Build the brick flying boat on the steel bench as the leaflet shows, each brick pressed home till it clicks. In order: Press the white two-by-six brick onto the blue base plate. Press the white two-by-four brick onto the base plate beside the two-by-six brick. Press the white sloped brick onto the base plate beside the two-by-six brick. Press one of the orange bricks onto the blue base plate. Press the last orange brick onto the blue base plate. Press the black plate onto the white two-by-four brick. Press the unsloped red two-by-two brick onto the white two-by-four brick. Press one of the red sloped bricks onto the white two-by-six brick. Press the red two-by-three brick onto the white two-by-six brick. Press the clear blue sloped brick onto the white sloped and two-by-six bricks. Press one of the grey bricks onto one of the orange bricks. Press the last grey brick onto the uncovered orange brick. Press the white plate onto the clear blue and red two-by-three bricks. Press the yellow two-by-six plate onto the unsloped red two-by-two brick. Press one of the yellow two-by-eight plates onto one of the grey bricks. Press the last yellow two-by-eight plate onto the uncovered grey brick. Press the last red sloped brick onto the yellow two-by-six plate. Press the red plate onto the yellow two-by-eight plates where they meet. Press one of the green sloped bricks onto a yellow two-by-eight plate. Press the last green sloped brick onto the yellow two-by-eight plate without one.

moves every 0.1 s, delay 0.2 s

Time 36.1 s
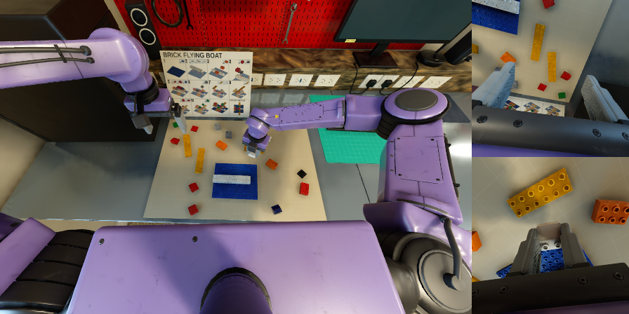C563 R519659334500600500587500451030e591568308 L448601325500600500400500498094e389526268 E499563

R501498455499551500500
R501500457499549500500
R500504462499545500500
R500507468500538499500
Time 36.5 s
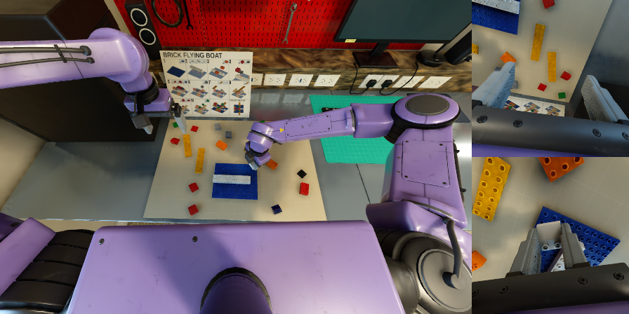C563 R519657319500600501548501412030e596569306 L448601325500600500400500498094e389526268 E499563

R500510477500528500500
R500511486500518500500
R500508493499510500500
hold
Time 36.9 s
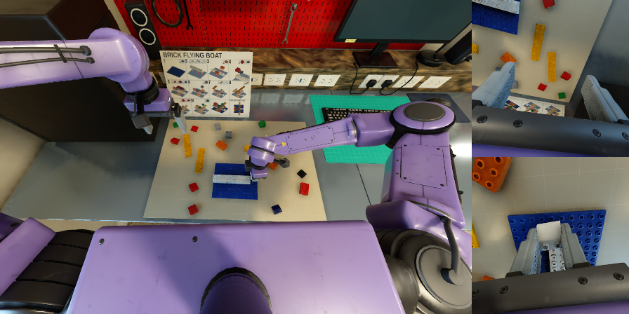C563 R519659308500600500505500400030e597574305 L448601325500600500400500498094e389526268 E499563

hold
hold
hold
R501504500
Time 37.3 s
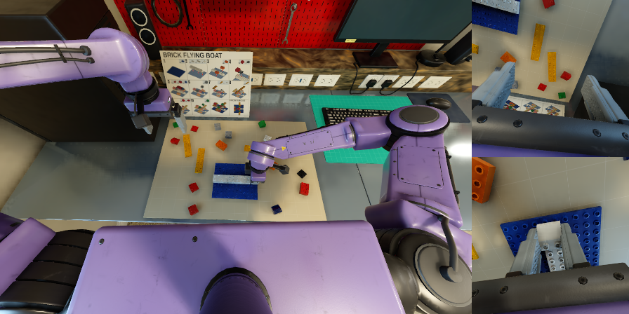C563 R519661306500600499496499400030e597576305 L448601325500600500400500498094e389526268 E499563

R501508500
R500512500
R499512499
R499510500501500500500
R499508500
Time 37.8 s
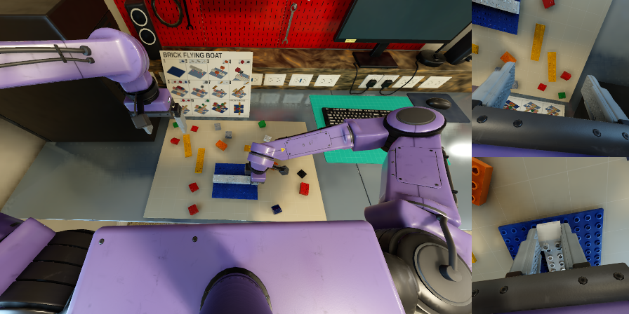C563 R519664306500600499496499400030e597577305 L448601325500600500400500498094e389526268 E499563

R500507500
R500508500
R500510500
R500514500
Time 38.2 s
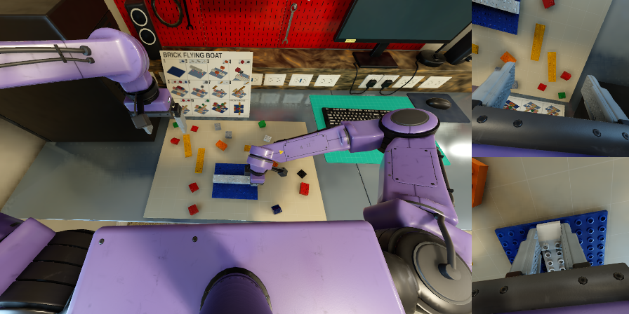C563 R519666306500600500496500400030e596578305 L448601325500600500400500498094e389526268 E499563

R500513500
hold
hold
hold
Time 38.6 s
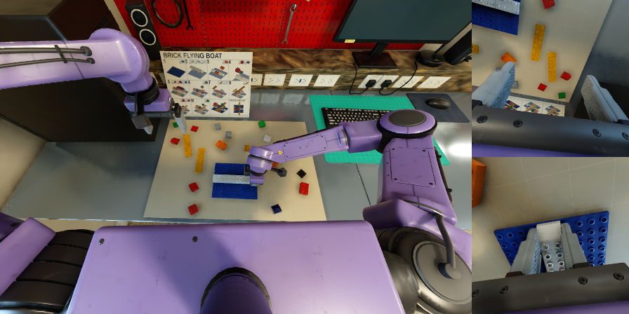C563 R519667307500600501496501400031e596579306 L448601325500600500400500498094e389527269 E499563

R501506500
R501501500
R501500500
R500500500499500500510
hold
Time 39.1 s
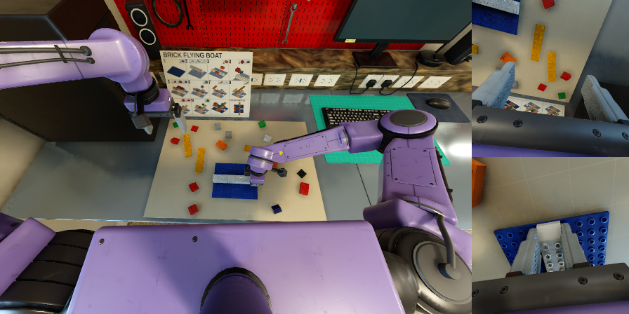C563 R519667307500600501496501400031e596579305 L448602325500600500400500498094e389526268 E499563

R500500499
hold
R500498499 L500501500500501500500
R501489500500501500500 L504508503500508500500
R502480502500503500500 L510517507500517500500
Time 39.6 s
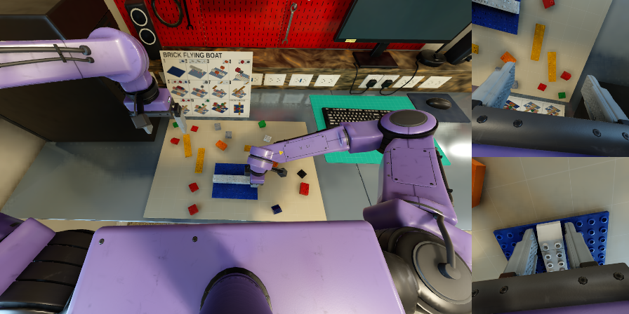C563 R519667306500600500496500400041e596579305 L448601325500600500400500498094e389526268 E499563

R509474509500510500500 L517529513500530500500
R518476518500518500507 L522538518500540500460e510521538
R532485529500528500500 L526545521500548500460e512526543
R541496537500534500500 L528548522500551500460e514531545
